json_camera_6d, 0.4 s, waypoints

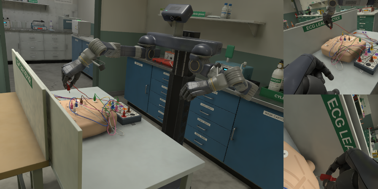R -360 -43 1074, -40 72 57, -68 18 -71, 0, tips 17 37 124, 18 59 125, 7 45 63, -10 43 56, -22 42 51. L 206 17 1032, -34 62 70, 94 23 25, 11, tips 15 -28 125, 15 -65 126, 7 -43 74, -10 -41 66, -21 -39 60. Base. Camera 590, 10 -94 -33
{"right": {"position": [-0.360, -0.043, 1.074], "rotation": [0.615, 0.667, -0.420, -0.681, 0.182, -0.709], "gripper": 0.000, "thumb": [0.017, 0.037, 0.124], "index": [0.018, 0.059, 0.125], "middle": [0.007, 0.045, 0.063], "ring": [-0.010, 0.043, 0.056], "little": [-0.022, 0.042, 0.051]}, "left": {"position": [0.206, 0.017, 1.032], "rotation": [0.009, -0.747, 0.665, 0.940, 0.233, 0.250], "gripper": 0.011, "thumb": [0.015, -0.028, 0.125], "index": [0.015, -0.065, 0.126], "middle": [0.007, -0.043, 0.074], "ring": [-0.010, -0.041, 0.066], "little": [-0.021, -0.039, 0.060]}, "base": [0.000, 0.000, 0.000]}

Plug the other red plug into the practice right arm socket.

{"right": {"position": [-0.341, 0.015, 1.026], "rotation": [0.653, 0.756, 0.040, -0.279, 0.289, -0.916], "gripper": 0.000, "thumb": [0.019, 0.060, 0.114], "index": [0.020, 0.036, 0.115], "middle": [0.007, 0.044, 0.063], "ring": [-0.010, 0.043, 0.056], "little": [-0.021, 0.042, 0.051]}, "left": {"position": [0.206, 0.017, 1.032], "rotation": [0.009, -0.747, 0.665, 0.939, 0.234, 0.250], "gripper": 0.011, "thumb": [0.015, -0.029, 0.125], "index": [0.015, -0.065, 0.126], "middle": [0.007, -0.043, 0.074], "ring": [-0.010, -0.041, 0.066], "little": [-0.022, -0.039, 0.060]}, "base": [0.000, 0.000, 0.000]}
